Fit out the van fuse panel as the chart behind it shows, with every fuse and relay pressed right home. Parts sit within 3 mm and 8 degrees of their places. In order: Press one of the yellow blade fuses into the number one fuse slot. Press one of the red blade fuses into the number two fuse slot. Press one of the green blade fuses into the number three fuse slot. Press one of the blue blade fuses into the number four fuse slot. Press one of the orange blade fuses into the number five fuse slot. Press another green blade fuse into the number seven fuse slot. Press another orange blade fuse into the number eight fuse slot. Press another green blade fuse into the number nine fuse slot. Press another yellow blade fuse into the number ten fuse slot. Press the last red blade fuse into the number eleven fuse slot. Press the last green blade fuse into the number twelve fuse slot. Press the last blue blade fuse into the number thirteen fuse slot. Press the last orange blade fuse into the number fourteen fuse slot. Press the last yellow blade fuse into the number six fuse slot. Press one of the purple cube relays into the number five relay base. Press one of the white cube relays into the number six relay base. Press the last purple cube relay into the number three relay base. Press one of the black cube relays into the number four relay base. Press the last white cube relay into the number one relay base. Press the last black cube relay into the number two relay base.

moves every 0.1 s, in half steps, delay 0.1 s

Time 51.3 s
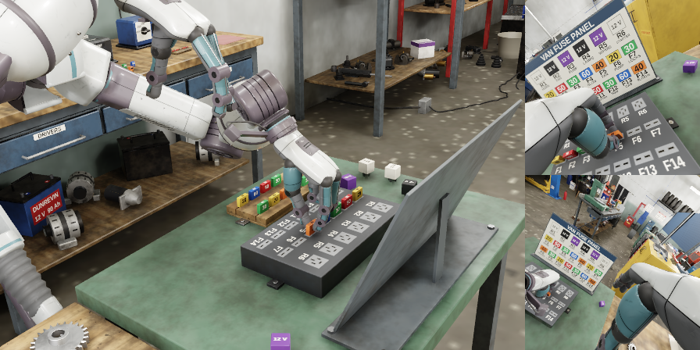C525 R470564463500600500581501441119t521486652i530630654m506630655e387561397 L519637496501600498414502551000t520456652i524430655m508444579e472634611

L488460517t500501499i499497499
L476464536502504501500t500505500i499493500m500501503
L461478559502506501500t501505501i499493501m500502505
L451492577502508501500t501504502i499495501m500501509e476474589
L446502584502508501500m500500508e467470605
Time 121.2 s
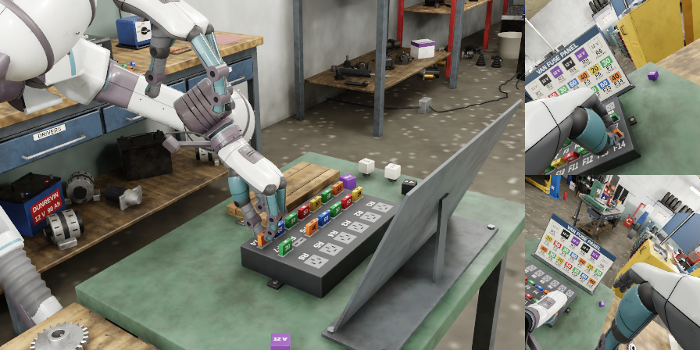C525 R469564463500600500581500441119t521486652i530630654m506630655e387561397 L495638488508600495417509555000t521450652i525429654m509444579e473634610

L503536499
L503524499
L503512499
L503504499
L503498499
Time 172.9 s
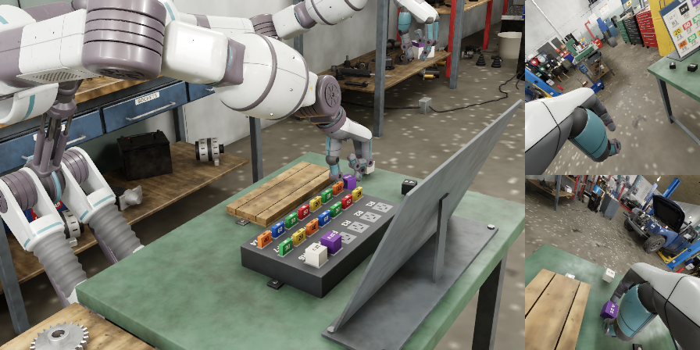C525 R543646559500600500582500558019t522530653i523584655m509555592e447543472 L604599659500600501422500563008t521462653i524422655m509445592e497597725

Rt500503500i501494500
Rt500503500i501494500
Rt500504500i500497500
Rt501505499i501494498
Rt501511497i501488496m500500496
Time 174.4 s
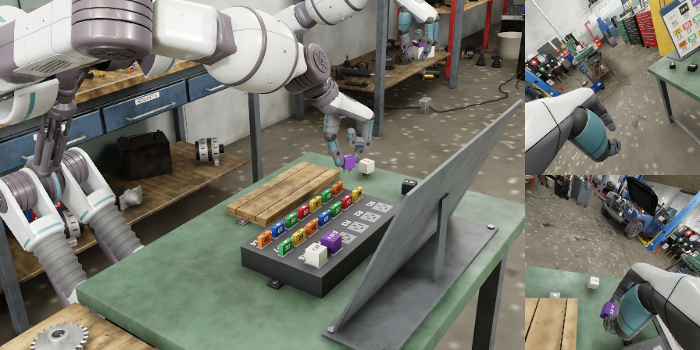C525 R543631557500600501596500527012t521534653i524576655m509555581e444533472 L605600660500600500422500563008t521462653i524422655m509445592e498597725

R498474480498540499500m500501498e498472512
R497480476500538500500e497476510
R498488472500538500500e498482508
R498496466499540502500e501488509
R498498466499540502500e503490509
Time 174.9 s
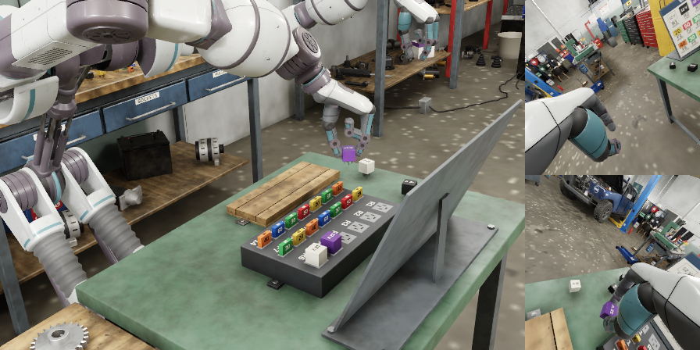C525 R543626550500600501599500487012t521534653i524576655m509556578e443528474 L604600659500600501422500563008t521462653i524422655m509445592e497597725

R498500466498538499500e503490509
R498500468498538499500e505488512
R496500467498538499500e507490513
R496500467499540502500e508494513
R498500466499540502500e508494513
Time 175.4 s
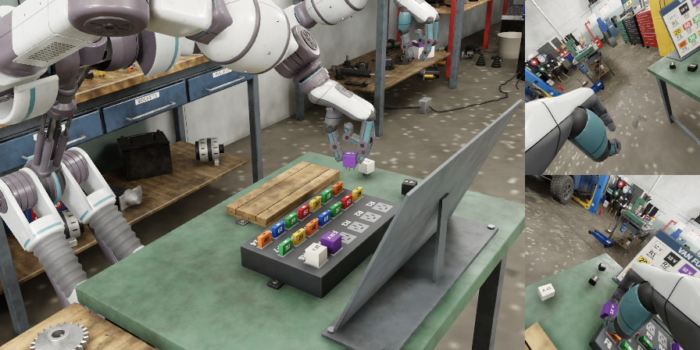C525 R542626542501600501590500457012t521534653i524576655m509556578e444526476 L604599660500600501422500563008t521462653i524422655m509445592e497597725

R498500466500538500500e510494516
R498500466498538499500
R496500467497540501500
R498500468499540502500
R498500468500538500500e510498514
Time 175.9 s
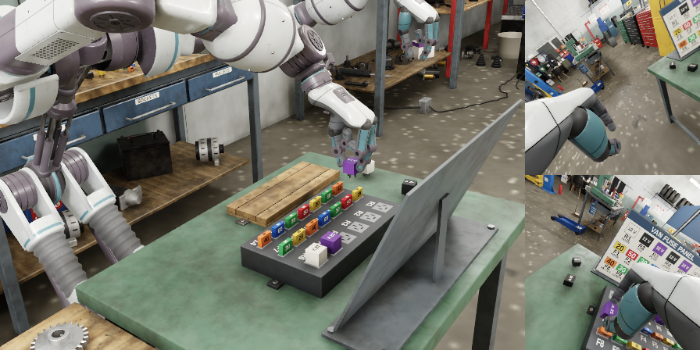C525 R541626533500600501569500427012t521534653i524576655m509556578e446526478 L604599659500600501422500563008t521462653i524422655m509445592e497597725

R498500466500538500500e510494516
R498498466497540501500
R498500466499540502500
R498502468499538502500
R496502467500538500500
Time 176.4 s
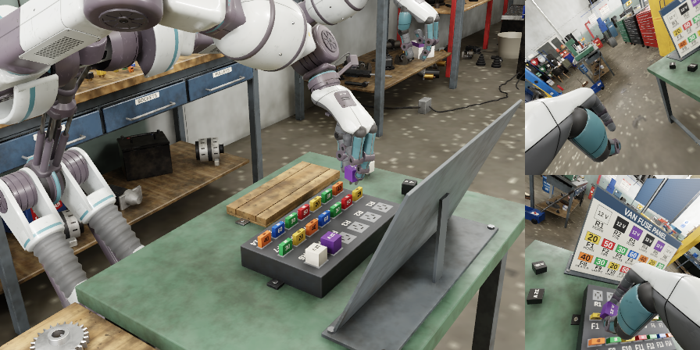C525 R541626524500600501539501408012t521534653i524576655m509556578e448526481 L604600660500600501422500563008t521462653i524422655m509445592e497597725

R496500467498538499500e511504512
R498500466497540501500e512504514
R498498468499540502500e512508510
R498500466500538500500e511512506
R498500466500538500500e509512505
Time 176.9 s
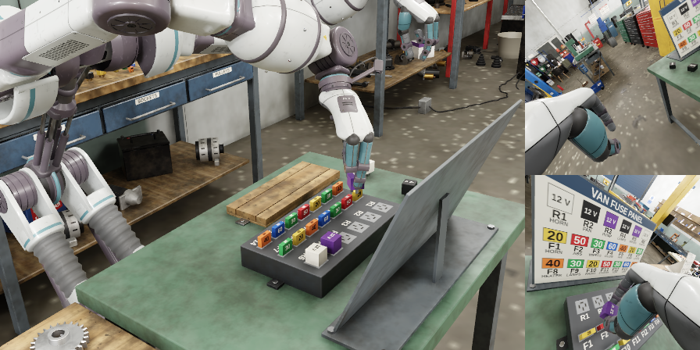C525 R540626515500600501504501400012t521534653i524576655m509556578e451528483 L605599660500600500422500563008t521462653i524422655m509445592e497597725

R498500466499540502500e509514505
R498500466499540502500e511516506
R498500466500538500500e510514503
R496502467500538500500e506516500
R496502465500538500500e510516503
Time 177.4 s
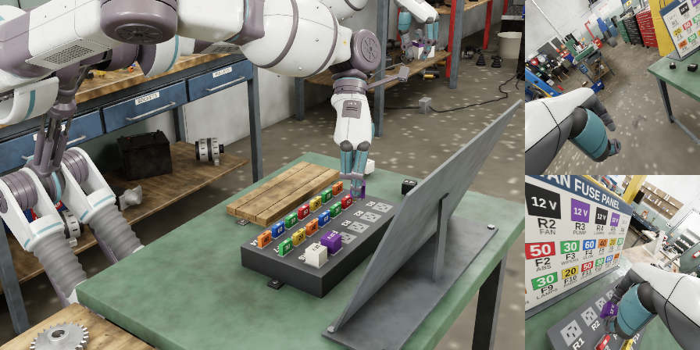C525 R539626505501600501465501406012t521534653i524576655m509556578e453532483 L605600660500600501422500563008t521462653i524422655m509445592e497597725

R496506465499540502500e511508512
R499512470499540502500e514510515
R498518479497536501500
R500526487500522500500
R500526494500508500500
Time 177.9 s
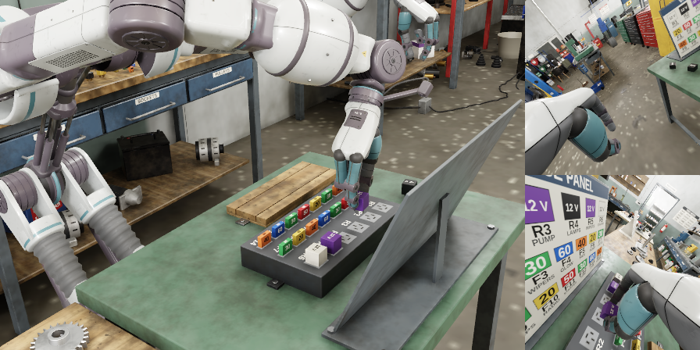C525 R539629499500600500438500421012t521534653i524576655m509556578e456537485 L605600660500600501422500563008t521462653i524422655m509445592e497597725

R501518498
R499512502
R499506502
R500504500
R500502500
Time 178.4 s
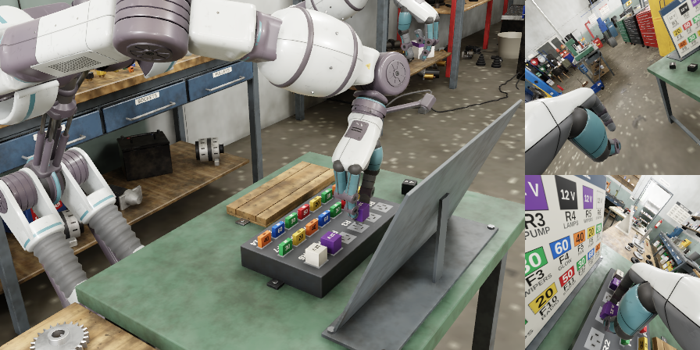C525 R539633498500600500437500422012t521534653i524576655m509556578e456539485 L604600660500600501422500563008t521462653i524422655m509445592e497597725

hold
hold
hold
R500504500499502502500
R500508500501506504500
R498510499
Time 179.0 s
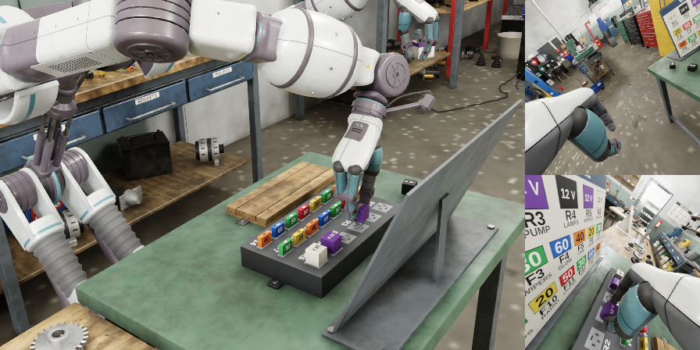C525 R539634498499600500436500423012t521534653i524576655m509556578e457540485 L604599659500600501422500563008t521462653i524422655m509445592e497597725

R499508497
R497508497
R496508499
R498508499
R502510501
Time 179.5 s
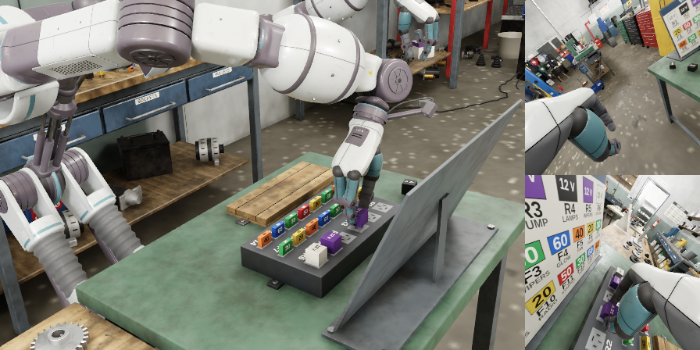C525 R538636498498600501435500424012t521534653i524576655m509556578e457541485 L604599660500600500422500563008t521462653i524422655m509445592e497597725

hold
hold
hold
R500516500t504528491i505474490m500500501
R500524500t506543482i508460480
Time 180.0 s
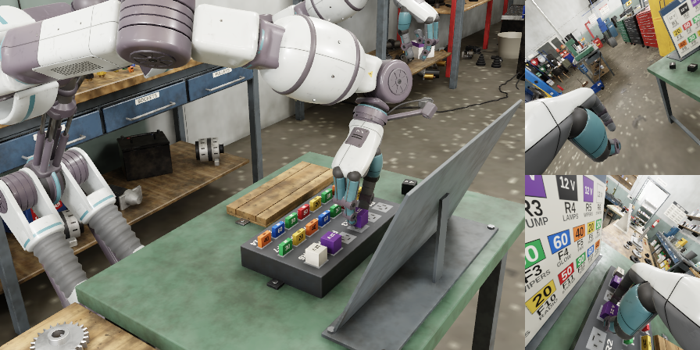C525 R538636498498600501435499424012t521534653i524576655m509556578e457542485 L604599660500600500422500563008t521462653i524422655m509445592e498597725

R500530500t507546480i509457477e507512504
R501536498i508456476
R501542498t506545480i509455476
R500542500m500500499
R500544500
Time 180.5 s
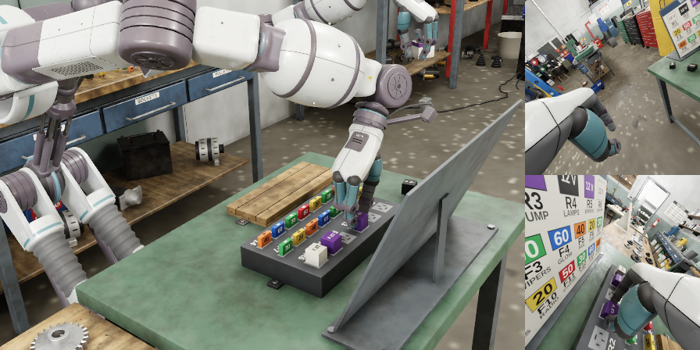C525 R538638498499600500435500424010t521536652i524576655m509556579e458543485 L604599660500600500422500563008t521462653i524422655m509445592e497597725

R501542498
R501526498
R498512499
R498504499
R498498499
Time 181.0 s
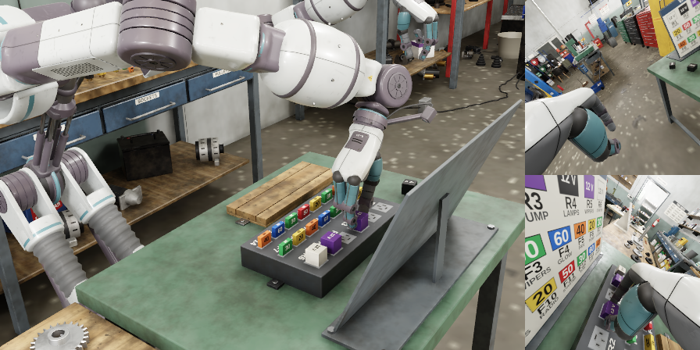C525 R538638498499600501435500424011t521535652i524576655m509556578e458543485 L604600660500600500422500563008t521462653i524422655m509445592e498597725

hold
hold
R500500500t503524493i504476491
Rt499500500i500499500
Rt500499500i500501500
R498498499
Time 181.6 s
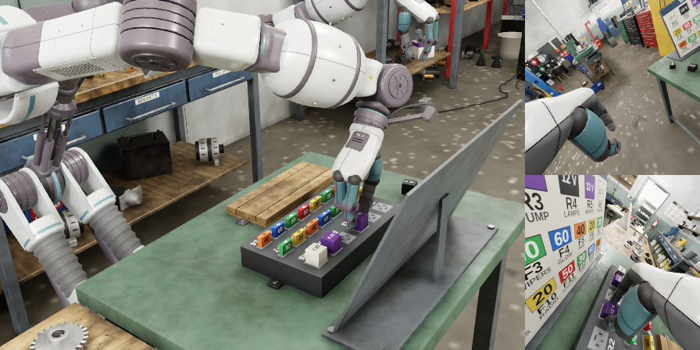C525 R538638498498600501435499424014t521532653i523578655m509556578e458543485 L604599659500600501422500563008t521462653i524422655m509445592e498597725

R500480500t500500499e495482503
R500462500500498500500i500501500e492470504
R503458505500486500500t500497500i499505500m500500501
R507470511500472500500t501494500i499510499m500500502
R512486516500464500500t501494501i499509500m500498509
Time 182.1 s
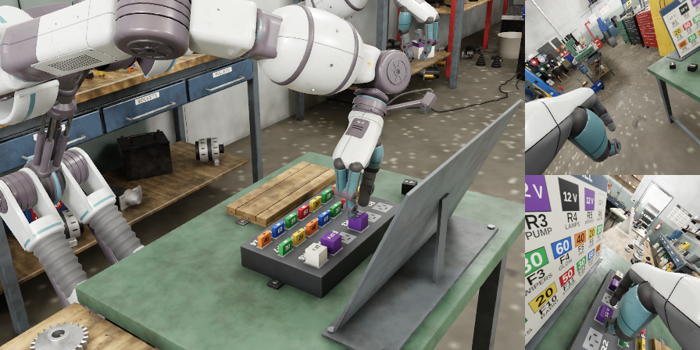C525 R539630499498600501443499418019t521530652i523583655m509556579e456537486 L604599660500600500422500563008t521462653i524422655m509445592e498597725

R515492519498462499500t500497501m500500507
R516496522498462499500m500500507
R516498522500460500500m500500507e495482503
R516500522501460498500t500501500m500498505e497482503
R516500522501462498500m500499504
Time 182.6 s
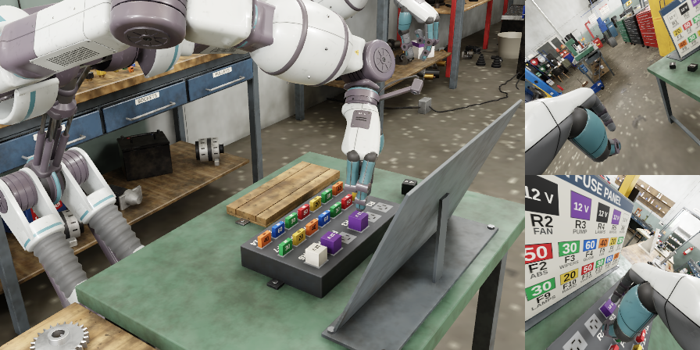C525 R543629504498600499476499403024t521527653i522588655m509554591e455532486 L605599659500600500422500563008t521462653i524422655m509445592e497597725

R516500522501462498500m500500502
R516502522501460498500e491506482
R516502522500460500500e488518473
R514502521500462500500
R516500522501462498500
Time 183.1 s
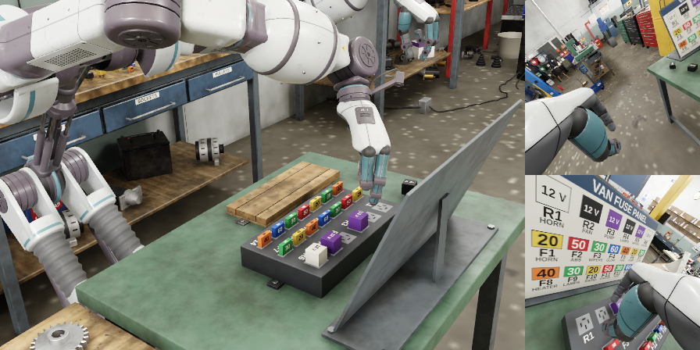C525 R547630510498600499511499401024t521527653i522588655m509554593e453534483 L604600659500600501422500563008t521462653i524422655m509445592e497597725

R516500522503462499500
R516500522503462499500
R516500522501462498500e490494491
R516502522501460498500e488492490
R517500520500460500500
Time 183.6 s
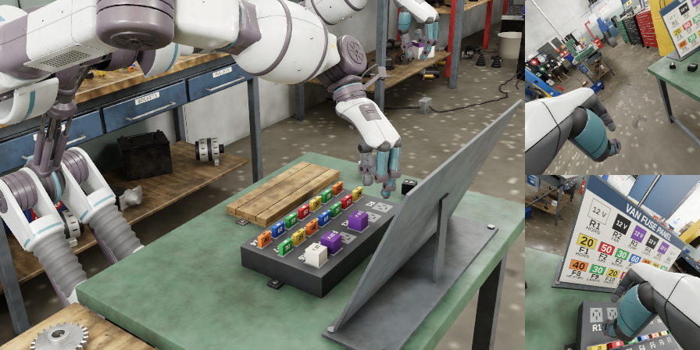C525 R552630517499600499549499413024t521527653i522588655m509554593e451533480 L604600659500600500422500563008t521462653i524422655m509445592e497597725

R515500519500462500500
R517500520503462499500
R516500522503462499500e488504484
R516500522503460499500e490502486
R514500521501460498500e492504487
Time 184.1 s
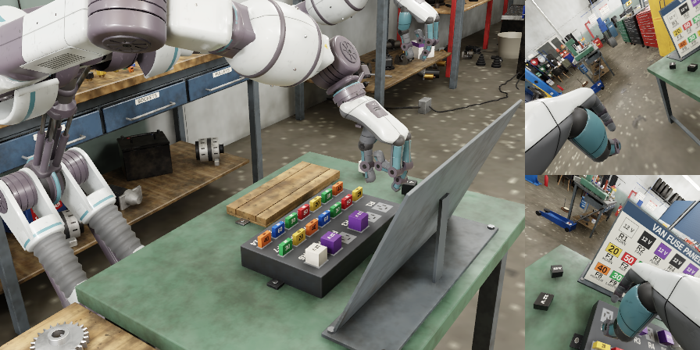C525 R556630522500600499574500433024t521527653i522588655m509554593e448533477 L604600659500600501422500563008t521462653i524422655m509445592e498597725

R515500519501462498500e490508484
R517502520503462499500e492512485
R517502520502462501500e493510487
R516500522502462501500
R516500522502462501500
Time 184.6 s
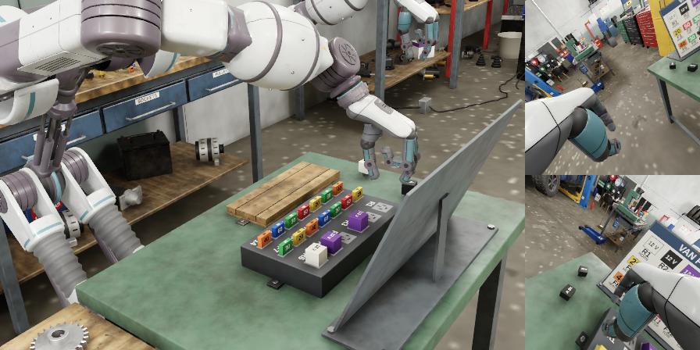C525 R560629528500600499593500462024t521527653i522588655m509554593e447535474 L605599659500600501422500563008t521462653i524422655m509445592e497597725

R515502519503460499500
R517500520501460498500e499516491
R516502522501462498500e500516494
R516500522502462501500e503516497
R514502521502462501500
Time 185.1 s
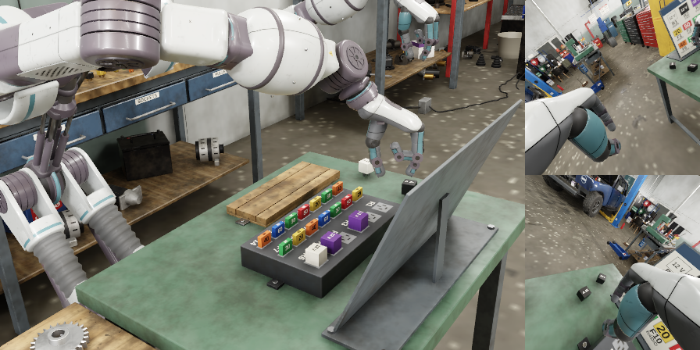C525 R564630533500600499600500497024t521527653i522588655m509554593e447540472 L604600659500600501422500563008t521462653i524422655m509445592e497597725

R517498520502460501500
R516502522502460501500
R517502520501462498500
R516502522501462498500
R516500522500460500500e515544505
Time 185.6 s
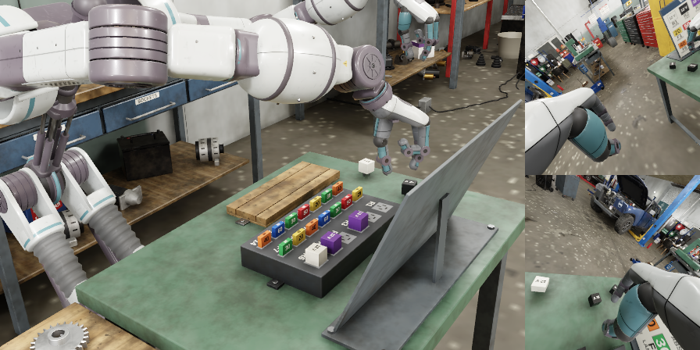C525 R569630539501600500595499533024t521527653i522588655m509554593e449549471 L604600659500600501422500563008t521462653i524422655m509445592e497597725

R516502522502460501500e520546510
R516504522502460501500e521552513
R515508519500462500500e522558515
R513512519500462500500e525558520
R514514517500460500500
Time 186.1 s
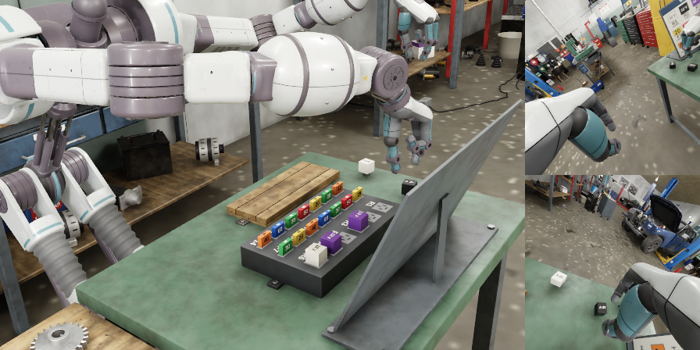C525 R573631545500600500577500564024t521527653i522588655m509554593e454563475 L605600659500600501422500563008t521462653i524422655m509445592e497597725

R510520514500460500500
R507524511500462500500
R505524506500464500500
R503520505500470500500
R501514503500480500500
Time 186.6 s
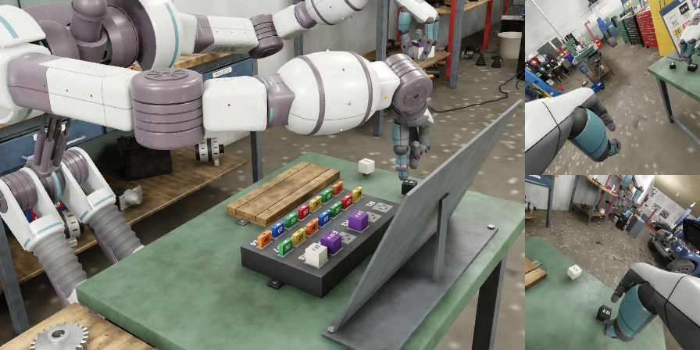C525 R575637547500600501552499585024t521527653i522588655m509554593e460576482 L605600659500600501422500563008t521462653i524422655m509445592e497597725

R500508500500490500500
hold
hold
hold
R507514504497498501500e507498513
R512528508
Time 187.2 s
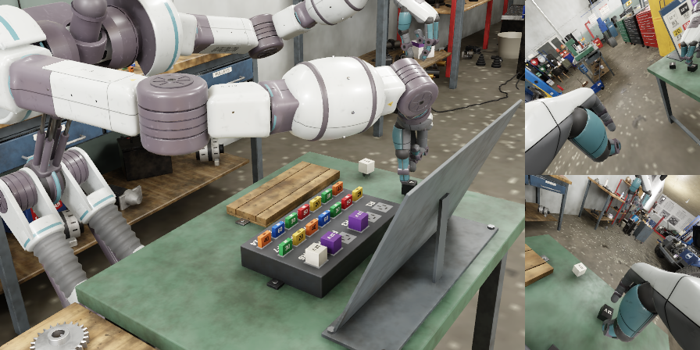C525 R575638547500600501548499588024t521527653i522588655m509554593e461577484 L604599659500600501422500563008t521462653i524422655m509445592e497597725

R510532507
R503530503
R500522500
R498516499
R500508500
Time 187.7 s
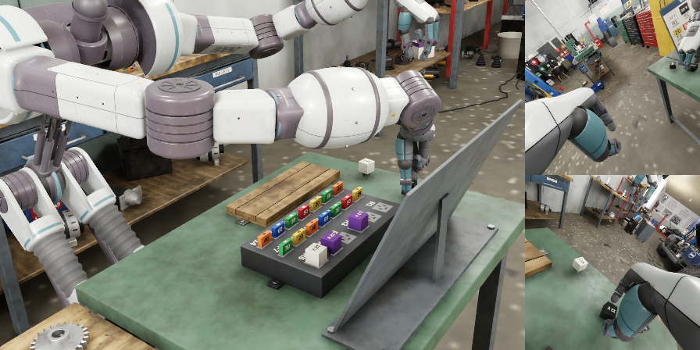C525 R576645548500600500547500588024t521527653i522588655m509554593e462581487 L604600659500600501422500563008t521462653i524422655m509445592e497597725

hold
hold
hold
Rt500502500i500497500
R499500502500502500500t500506500i500494500
hold
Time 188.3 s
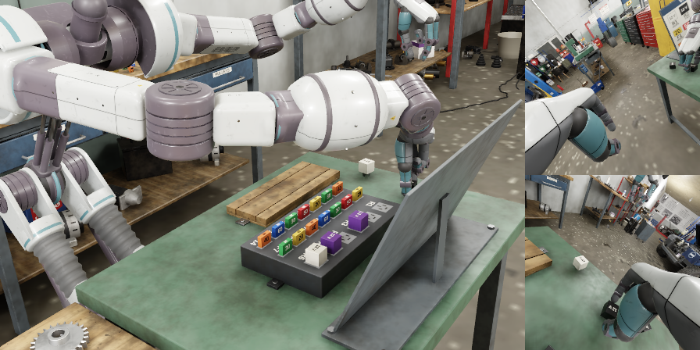C525 R576646548500600500547500588022t521528653i522587655m509554593e462581487 L604600659500600501422500563008t521462653i524422655m509445592e497597725

Rt500505500i501494500
Rt500505500i501494500
Rt500504500i501494500
Rt500500499i500499500
Rt501506498i501494498m500500499
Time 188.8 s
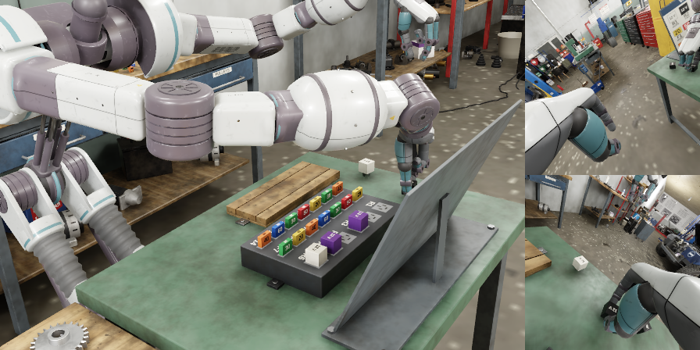C525 R576646549500600500548500588013t521534654i523580655m509554593e462581487 L604600659500600501422500563008t521462653i524422655m509445592e497597725

Rt501512497i501488496m500499496
R500496500t502517496i503484495
R500480500i502485495m500500496
R500460500500498500500m500500496e501474498
R499440497500488500500i502484495m500500496e506468506
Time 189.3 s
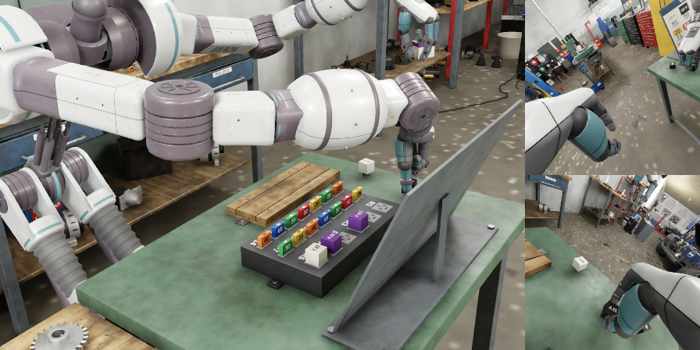C525 R576643549500600500548500588010t521535653i524578654m509554588e462579486 L605600659500600501422500563008t521462653i524422655m509445592e497597725

R495428494500476500500m500500496e510470514
R490428486500468500500e507472513
R481436473500464500500m500500496
R468458456500462500500
R457482443499462502500m500500496
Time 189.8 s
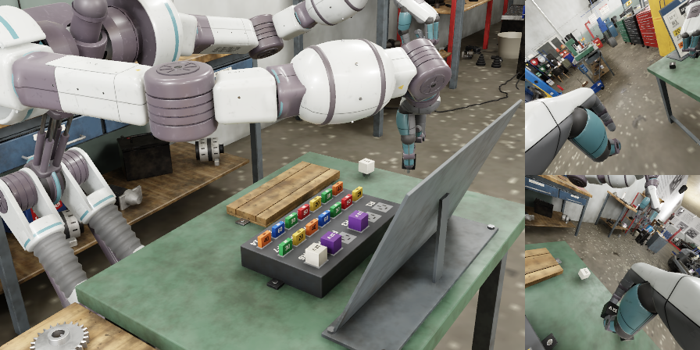C525 R573626544501600500525500597010t521535653i523578654m509554583e463573487 L605600660500600500422500563008t521462653i524422655m509445592e498597725

R451498434499462502500e488504479
R451500434499464502500m500501498e486500477
R451502434499464502500e484498476
R451504434499462504500m500502499e488502484
R451502434499462504500e486498483
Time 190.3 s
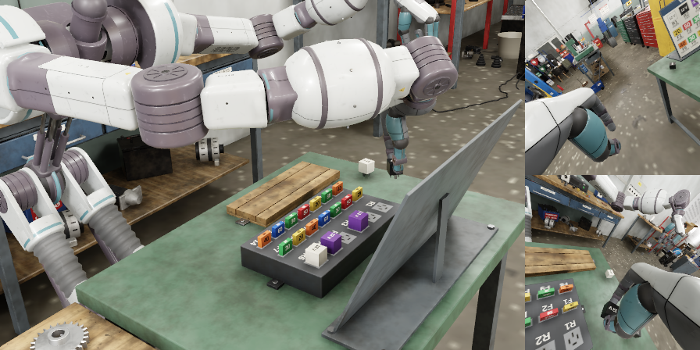C525 R561625528501600500491500600011t521535653i523578654m509555579e459573480 L604600659500600500422500563008t521462653i524422655m509445592e497597725

R451502436499462502500
R451502434499462502500
R451500434499462502500
R451502434499462504500e485494483
R451502436499462504500e483490482
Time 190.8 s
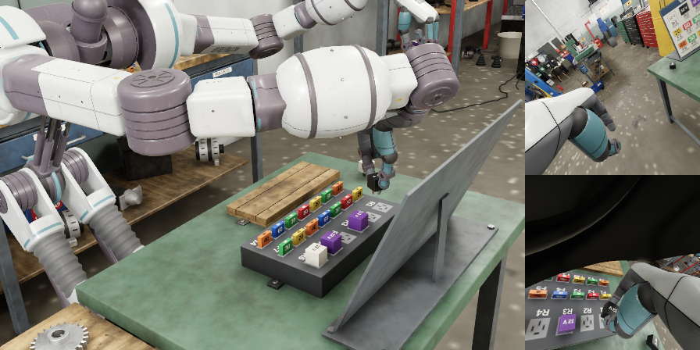C525 R548625511502600501458500591011t521535653i523578654m509556578e454573474 L604599659500600500422500563008t521462653i524422655m509445592e498598725

R451502436497462501500e482492478
R451502436497464501500e481492475
R451506436499464504500e479480479
R456508440499466504500e479472481
R468518456497472501500e488478486
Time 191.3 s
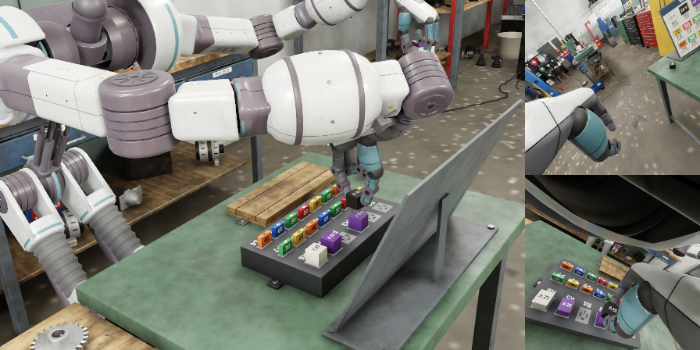C525 R536625494501600501431500572011t521535653i523578654m509556578e448569468 L605599659500600500422500563008t521462653i524422655m509445592e497597725

R481532475497480501500e495486494
R493530489499488502500e501492503
R499524497
R500520500
R500512500
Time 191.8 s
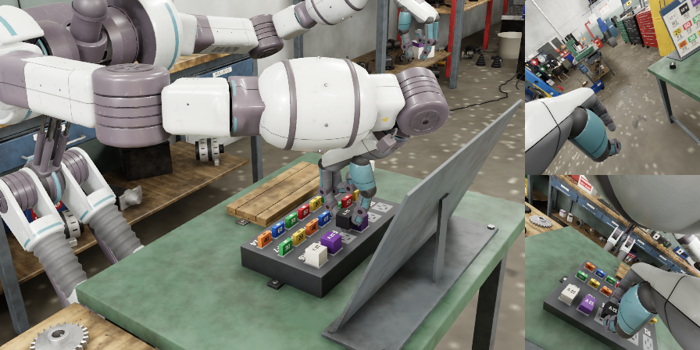C525 R532632489500600500422500563011t521535653i523578654m509556578e448568467 L605600660500600501422500563008t521462653i524422655m509445592e497597725

R500506500
hold
R500502500
hold
hold
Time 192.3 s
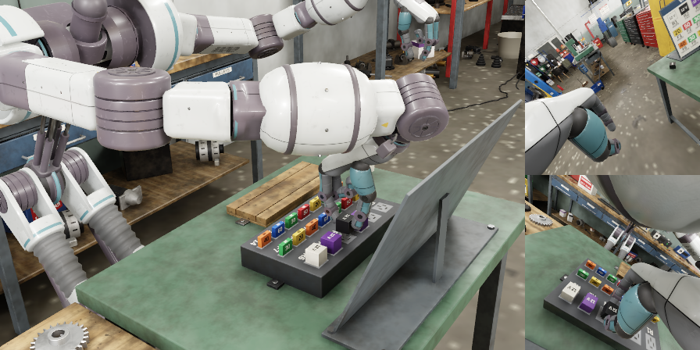C525 R532633489500600500422500563011t521535653i523578654m509556578e448569467 L605600659500600501422500563008t521462653i524422655m509445592e497597725

hold
R499502497502504501500
R499506497506506502500
R499508497
R500508500
R499508502
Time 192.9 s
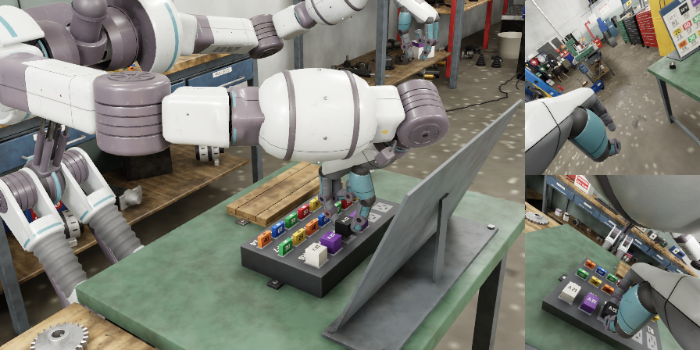C525 R532635489499600503424498565011t521535653i523578654m509556578e448571467 L605600659500600501422500563008t521462653i524422655m509445592e497597725

R499508504
R499510502
R500512500
hold
hold
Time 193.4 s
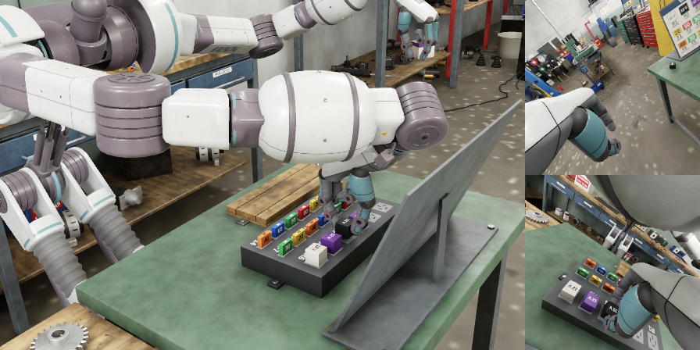C525 R532636489500600502424498565011t521535653i523578654m509556578e448571467 L604599660500600501422500563008t521462653i524422655m509445592e497597725

R500518500t503521494i503481494m500500501
R500526500t504535487i506467487m500500502
R500532500t506545480i508458479m500500501
R501536498i509457478
R501542498i509456478m500500499e501516503
R500542500t506545480e501514503
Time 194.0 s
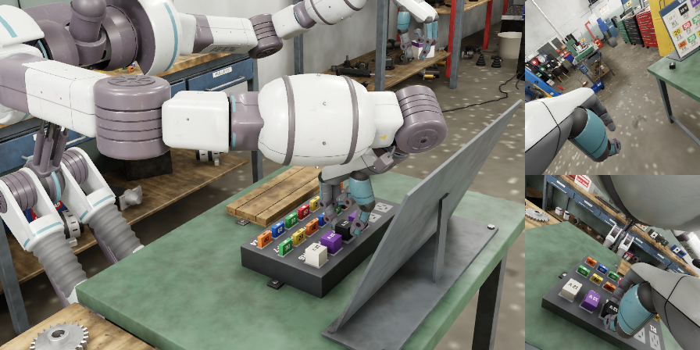C525 R532638489500600502424498565010t521537652i524577654m509556580e448573467 L604599660500600500422500563008t521462653i524422655m509445592e497597725

R500544500
R500542500
R500528500
R500512500
R500504500
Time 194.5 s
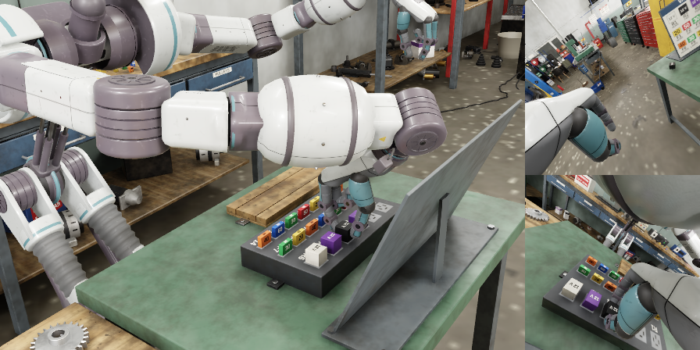C525 R532638489500600502424498565010t521537653i524577654m509556579e448573467 L604599660500600500422500563008t521462653i524422655m509445592e497597725

R500498500
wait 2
Rt503524492i504476491
R500500500t500501500i500499500
Rt500499500i500501500
R500496500
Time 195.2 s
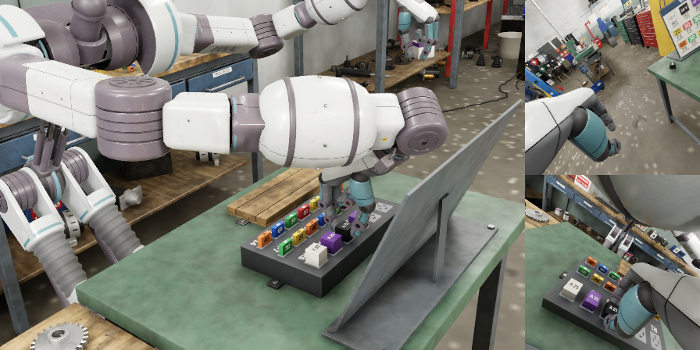C525 R532638489499600503424498565012t521535653i523579655m509556579e448573467 L604599659500600501422500563008t521462653i524422655m509445592e497597725

R500480500t500500499i500500499
R501462503500502500500i500500499e499478497
R502458513500516500500t500496500i499504500m500500501e494476492
R500470525500528500500t501492500i499509500m500499506e484482484
R502482532500536500500t501493501i499508501m500498509
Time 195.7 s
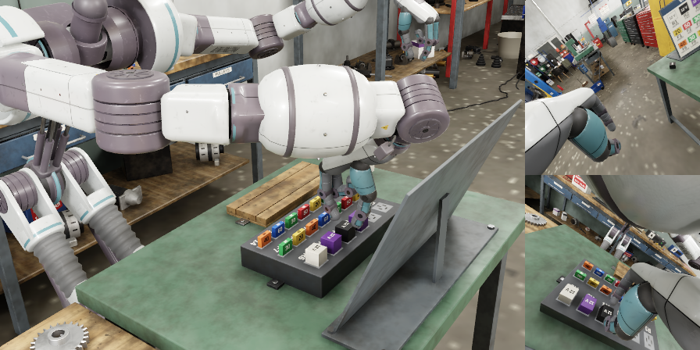C525 R532631491499600502429498570016t521532653i523582654m509556579e446568466 L604600660500600500422500563008t521462653i524422655m509445592e497597725

R503494537502538501500m500498509
R504502541502540501500m499500507
R503502543502540501500m499501505
R503502543501540498500m500500503e472498475
R503500543501540498500t500501500m500500502
